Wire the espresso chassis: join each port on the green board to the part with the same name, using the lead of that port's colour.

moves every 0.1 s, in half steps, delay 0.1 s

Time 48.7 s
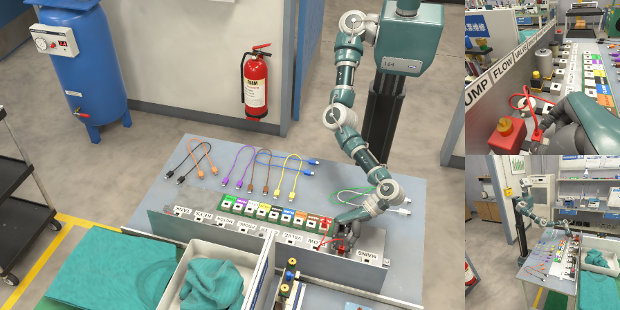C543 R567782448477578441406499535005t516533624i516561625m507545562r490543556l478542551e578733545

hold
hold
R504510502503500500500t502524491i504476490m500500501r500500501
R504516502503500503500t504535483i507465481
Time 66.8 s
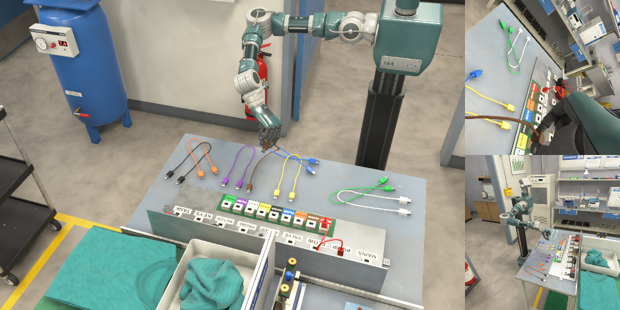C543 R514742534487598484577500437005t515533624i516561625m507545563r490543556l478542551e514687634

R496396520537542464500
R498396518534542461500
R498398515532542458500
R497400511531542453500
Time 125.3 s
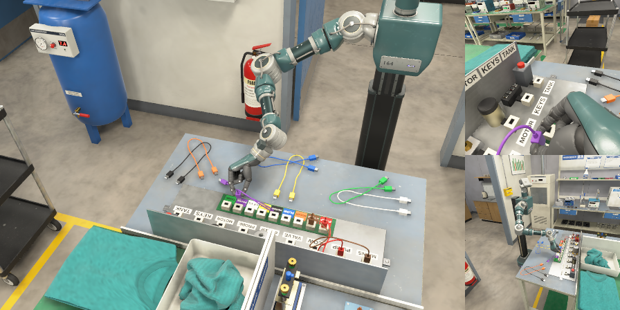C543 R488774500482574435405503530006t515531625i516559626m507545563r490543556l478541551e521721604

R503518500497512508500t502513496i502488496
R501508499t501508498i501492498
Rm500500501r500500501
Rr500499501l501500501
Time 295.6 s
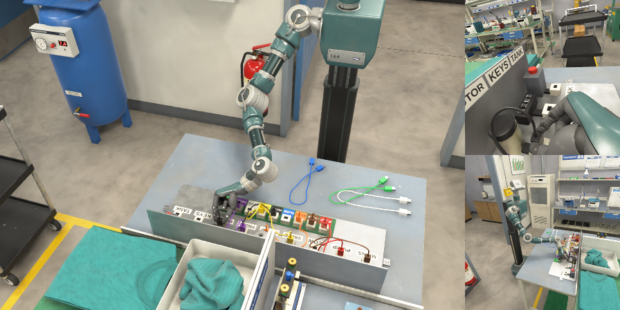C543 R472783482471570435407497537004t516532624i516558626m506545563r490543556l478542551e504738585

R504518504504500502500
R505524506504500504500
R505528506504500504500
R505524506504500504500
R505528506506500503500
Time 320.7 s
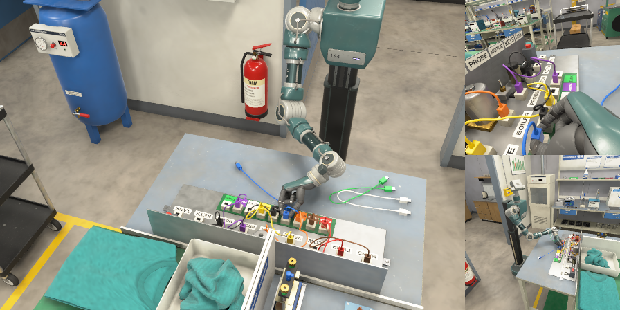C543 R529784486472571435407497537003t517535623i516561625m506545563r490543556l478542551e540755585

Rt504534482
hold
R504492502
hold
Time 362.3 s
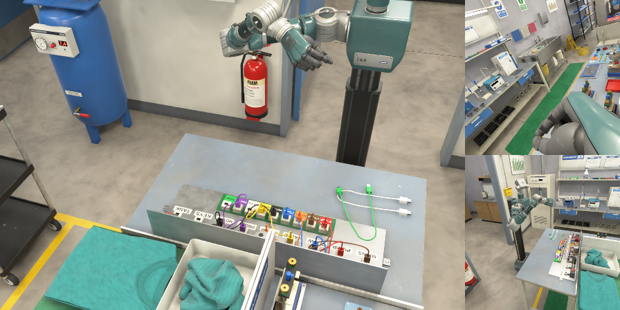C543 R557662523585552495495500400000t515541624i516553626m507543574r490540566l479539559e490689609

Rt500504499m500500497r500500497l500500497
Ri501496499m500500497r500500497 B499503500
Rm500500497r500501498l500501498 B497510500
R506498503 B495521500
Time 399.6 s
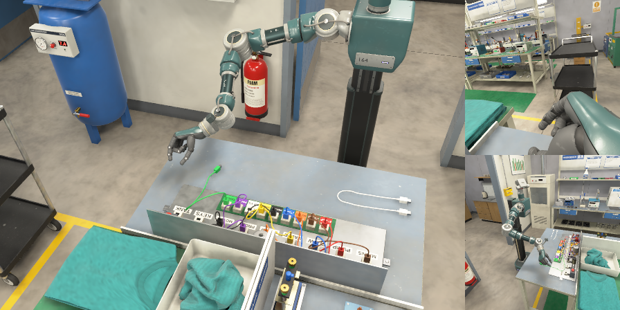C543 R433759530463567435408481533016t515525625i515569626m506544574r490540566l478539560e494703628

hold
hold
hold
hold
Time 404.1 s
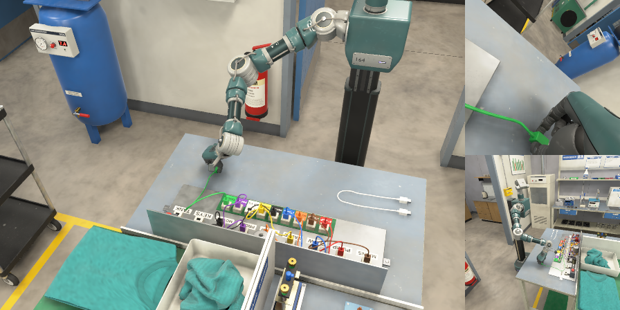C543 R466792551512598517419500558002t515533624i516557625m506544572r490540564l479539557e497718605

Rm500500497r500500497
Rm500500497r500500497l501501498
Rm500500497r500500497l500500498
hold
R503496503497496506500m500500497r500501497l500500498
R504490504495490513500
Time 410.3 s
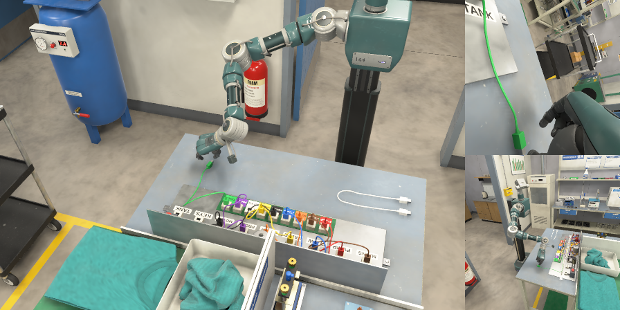C543 R459780555500591541400500498022t515521625i515573626m506543574r490540566l478540559e492708615

R487498504473568506500
R491510505477560507500
R497512506484544506500
R501510504490526504500
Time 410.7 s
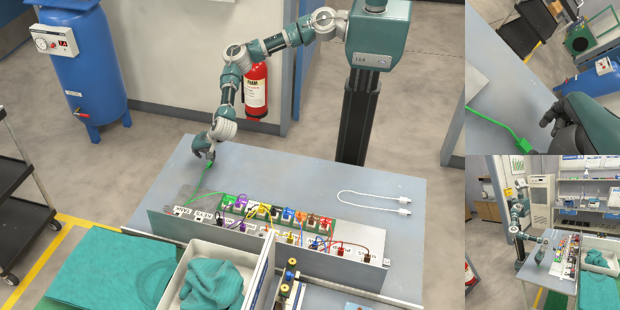C543 R457781555510597522409500542022t515521625i515573626m506543574r490540566l478540559e493709613

R503508503
R501504501499502501500
hold
R503498500
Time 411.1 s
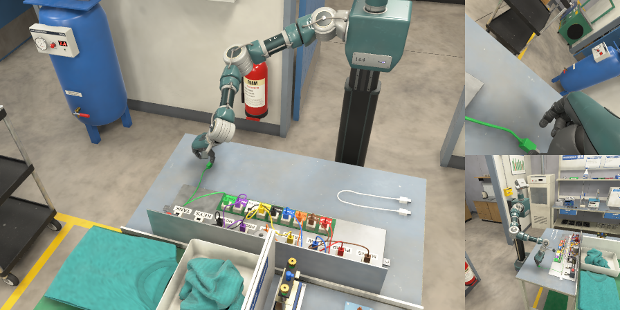C543 R457783555510598518413500549022t515521625i515573626m506543574r490540566l478540559e493711612

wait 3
R510514508
R515532513501498501500t500501500i500497500
R512538513t500502500
R507532507
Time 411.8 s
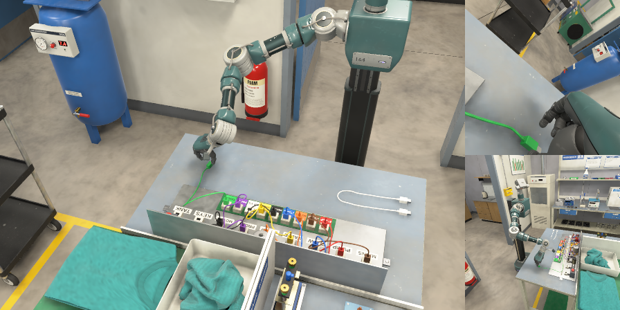C543 R458786556510598518412500548021t515521625i515572626m506543574r490540566l478540559e493712613

R503524503
R504518502t500503500i500498500
R503510500
Rt500502500
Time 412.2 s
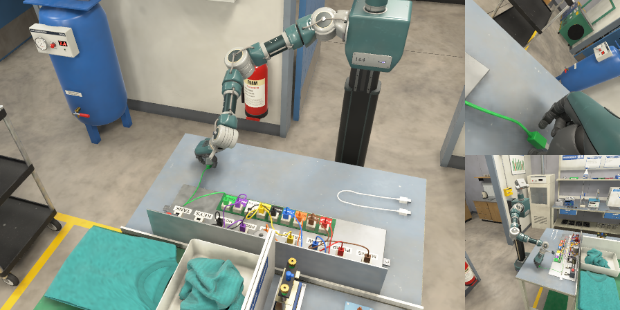C543 R459791557510598519412499548018t515524625i515570626m506543574r490540566l478540559e494714612

R501500501
Rt500503500i500495500
Rt500505500i500492500
Rt500505500
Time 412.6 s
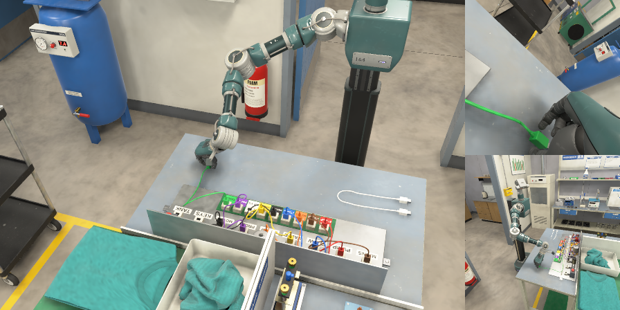C543 R459792557509598519412499548015t515526625i515568626m506543574r490540566l478540559e495715612

Rt500505500i501492499
Rt500505500i501492500
Rt500505500i501493500
Rt500502499i500497499
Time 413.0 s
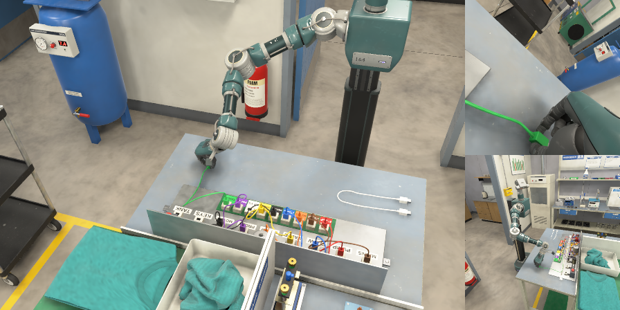C543 R459792557509598519412499548004t516532625i516559626m506543574r490540566l478540559e495715612

Rt500507497i501493496m500500499r500500499
Rt501512496i502489495m500500497r500500497l501500497
Rt501514496i502488495
Rm500500497r500500497
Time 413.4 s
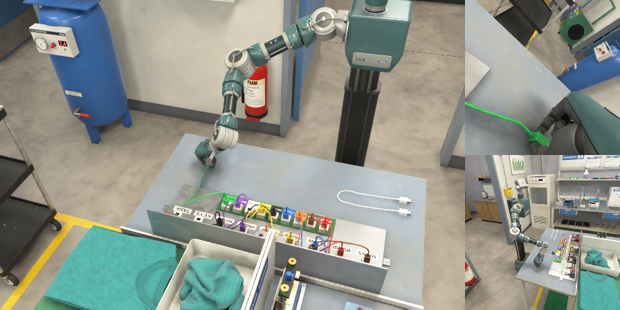C543 R459792557509598519412499548003t515532624i516557625m506543573r490540565l479540558e495715612

Rm500500497r500500497l500500498
Rm500500497l500500498
Rm500500497r500500497l500501498
hold
R503496500499500501500m500500497r500501497l500501498
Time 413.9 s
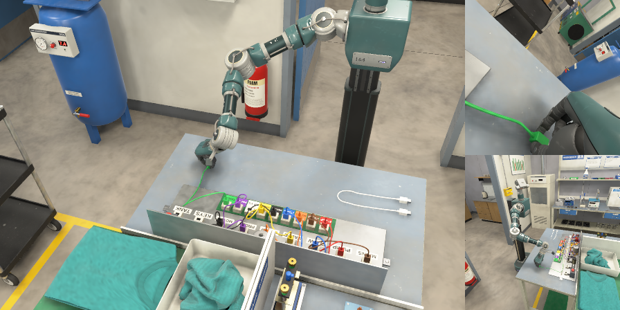C543 R459792557509598519412499548002t515533624i516557625m506544569r490540560l479540554e495715612

R503490503495494507500
R504484507492486518500
R504478513489476532500m500500497r500501498l500501498
R505474514482466543500
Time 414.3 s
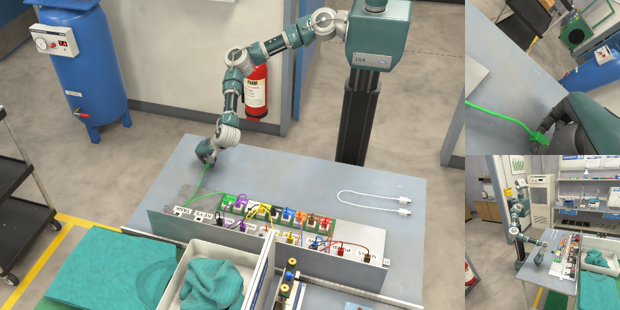C543 R458790558500599515410494542002t515533624i516557625m506544566r490541558l479541552e493712618

R505474514479462549500
R503480516479460551500m500501498r499502499
R503488516478460553500
R502492517478458553500
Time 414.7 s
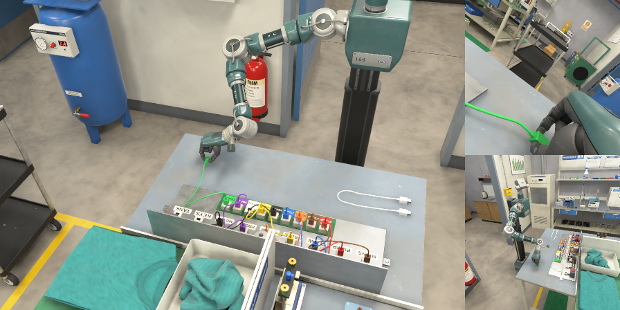C543 R457786560469595500407470523003t515533624i516557625m506544563r490542556l478542551e492708627

R502498517478458553500
R499500517478458553500e505508517
R499506517478458553500e507518507
R496506517478460550500
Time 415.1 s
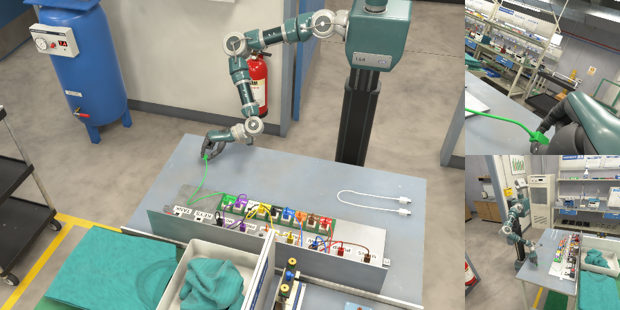C543 R456785562441576473420440503003t515533624i516557625m506545562r490543556l478542551e493708634

R499508514481468542500
R501504510487478531500t501509497i502491497
R503502503494488517500t500503499i500497499
Rt500499500i500501500
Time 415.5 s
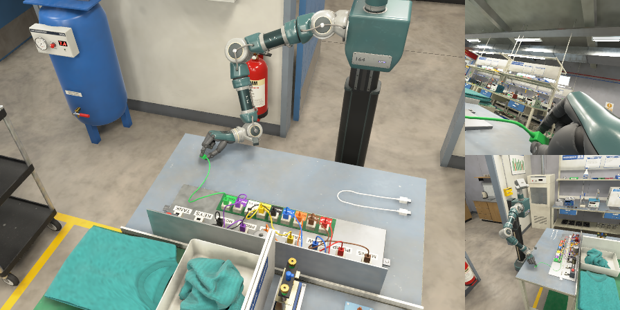C543 R455786564432553450441420496003t515533624i516557625m506545562r490543556l478542551e495713634

Rt500499500
Rt500498500i500502500
Rt500498500i499502500
Rt500495500i499507500m500500502r500499501l500499501
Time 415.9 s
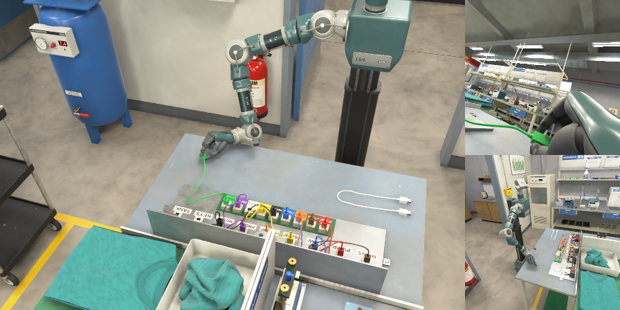C543 R455786564431551448443418495007t515530624i516559625m506545562r490543556l478542551e495714634

Rt500495500i499507500r500499502
Rm500500505r500498506l501498505
Rt500499500i500503500m500499508r500499504l501499503
R503498503l501499506
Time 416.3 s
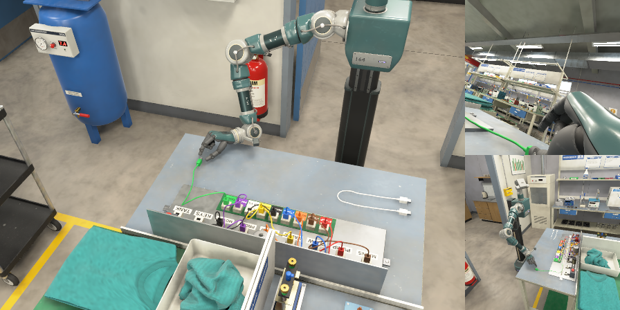C543 R455786564431551448443418495015t515526624i515566625m506545565r490541558l478540553e495714634

R508492506m500501504r500498503
R516488512t500498500i500502500m500500502r500498503l500499504
R522482515t500495500i500505500m500500502r500499503l500500502
R523480517501500499500r500500502
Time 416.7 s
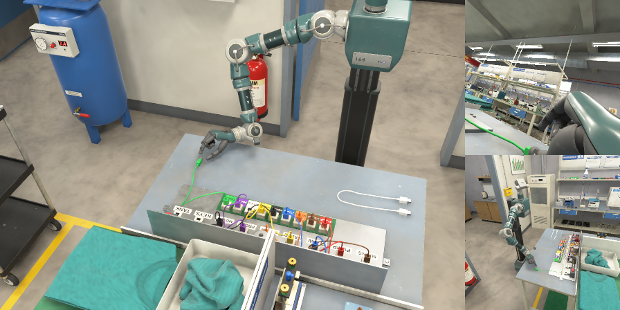C543 R456785565431551448443418496016t515526624i515568626m506544571r490539563l479539558e495713634

R515482511513500496500t500497500m500500502
R507486502529500493500r500501501
R500486494546500488500r500501501
R499486490557502486500r500501501
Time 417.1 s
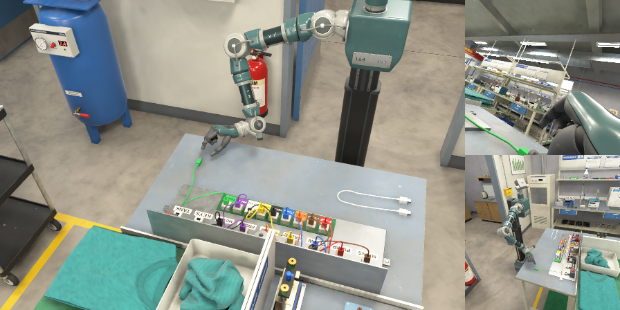C543 R459782567433557453441420488022t515521624i515572626m506544574r490539565l478539560e493708637

R498486489562502485500
R496490487563502483500
R494496487564500485500
R494502484564500485500
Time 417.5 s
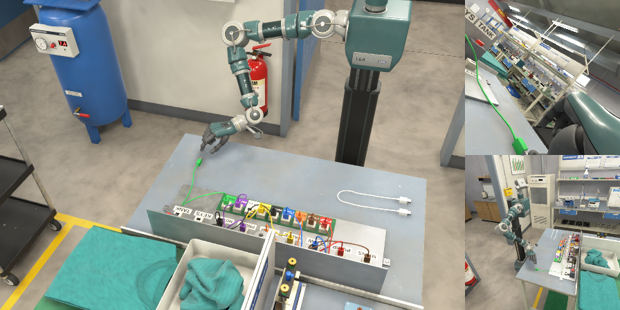C543 R458780566440578483432439459022t515521624i515573626m506544574r490540566l478539560e492698640

R491506484564502485500
R491512484563502483500
R491518484563502483500
R491518484559502484500e498528445
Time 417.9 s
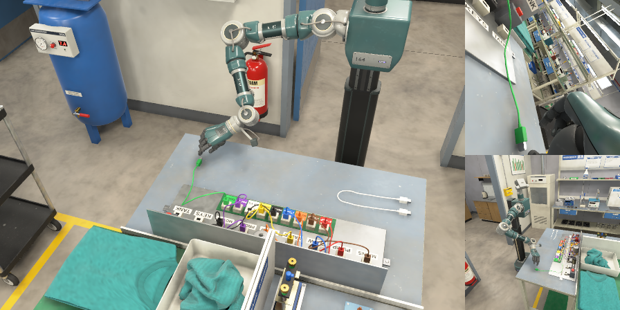C543 R456783563450583525426475438022t515521624i515573626m507544574r490540566l478539560e491701633

R494514487546500488500
R495508491531500493500
R500506500517500498500
R501500501
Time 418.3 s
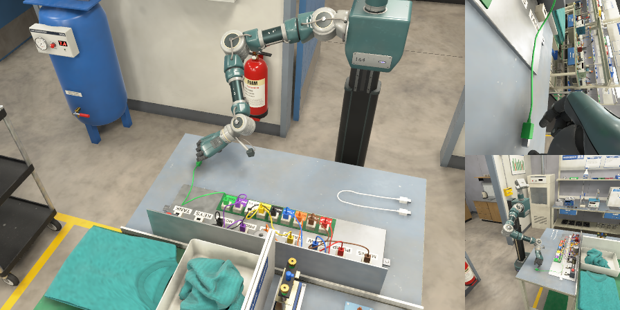C543 R455785562457576548424498435022t515521624i515573626m506544574r490540566l478539560e491704626

hold
R501498501500500500500
hold
hold
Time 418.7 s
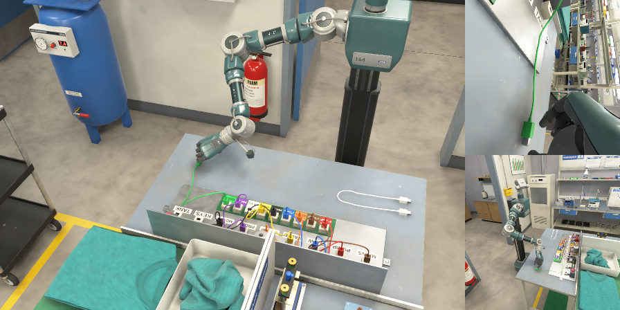C543 R455786562457575550424500435022t515521624i515573626m506544574r490540566l478539560e491704625

R499494499494512497500
R494490500489526491500
R487482498482544489500
R483476496478556488500
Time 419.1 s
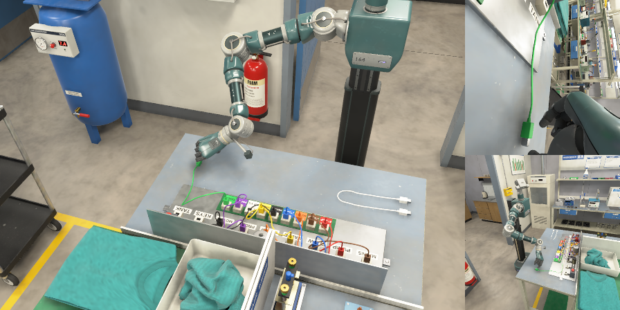C543 R454785562463578551419500441022t515521624i515573626m507544574r490540566l478539560e491705624

R482474495472562487500
R482476498469562490500
R480478499471562494500
R480480499470562497500
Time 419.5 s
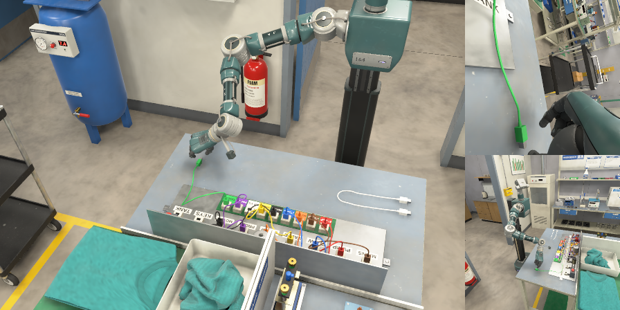C543 R451781560493590543401500484022t515521624i515573626m507544574r490540566l478539560e491705621

R480490496472560501500e502506482
R483502499473558503500e502508479
R490510501480546505500
R496512501486532505500
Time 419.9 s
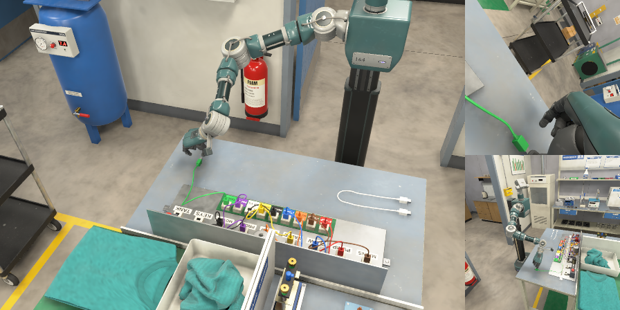C543 R447780559506596527402500521022t515521624i515573626m506544574r490540566l478539560e491706618

R501512501
R501506501497504500500
R504502502500500500500
hold
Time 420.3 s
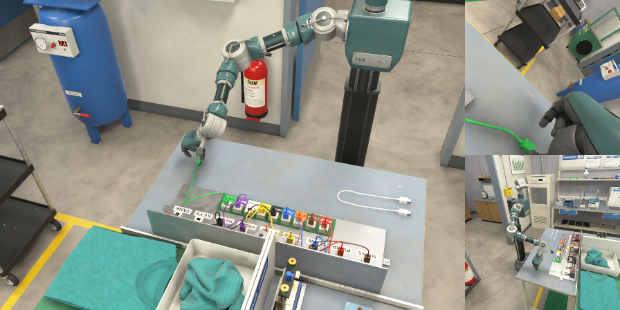C543 R447782559508598519406500535022t515521624i515573626m506544574r490540566l478539560e492708617

hold
R501498501
R503502503
R507516507
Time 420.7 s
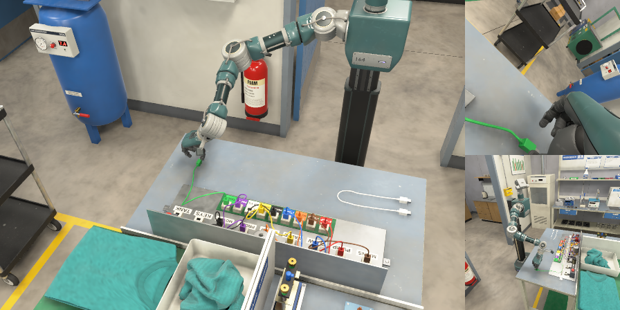C543 R447783559507598520406500535022t515521624i515573626m507544574r490540566l478539560e492708617

R512532513t500502500i500498500
R512536513t500505499i500495499
R507532507t500502500i500498500
R503524503t500504499i500496499
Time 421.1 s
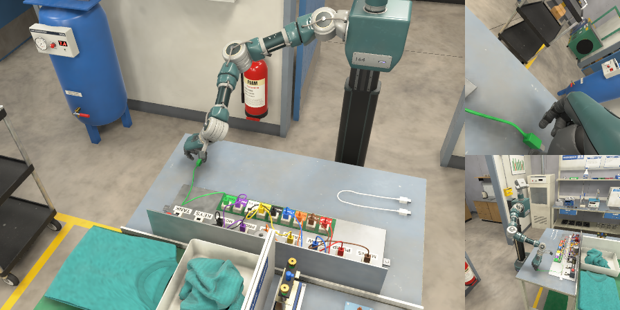C543 R448789561507598520406500535018t515524624i515570625m507544574r490540566l478539560e492710617

R503516500t500500501i500499500
R503508500t500501500i500498500
R503504503t501505499i501494499m500500498r500500498l501500499
R503502503t500502500i500499500m500499500r500500501l501500500
